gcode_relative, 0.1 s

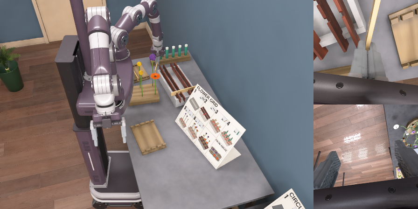R 102 -497 575, 5 -35 -94, 99 14 0, 94. L 283 534 136, 0 0 -100, -99 17 0, 5. Base. Camera 275 -1140 1442, 0 69 -72, 100 0 0

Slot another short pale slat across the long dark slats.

T1 G91 G1 X0.3 Y-0.1 Z-0.1
T2 G91 G1 X15.3 Y-9.3 Z3.9 A0.1 B-0.2 C-4.2 S0.0
